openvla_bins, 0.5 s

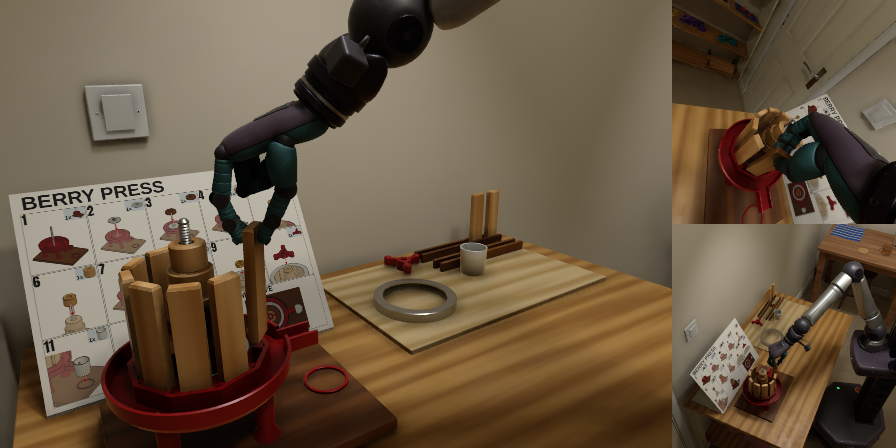R -85 6 484, -10 95 30, -99 -12 7, 7, tips 15 36 124, 24 58 125, 6 57 125, -10 42 56, -22 41 51. Base. Camera 402, -3 -96 -29

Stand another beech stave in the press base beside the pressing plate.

129 131 130 128 128 128 0 128 128 128 128 128 128 128 128 128 128 128 128 128 128 128 128 128 128
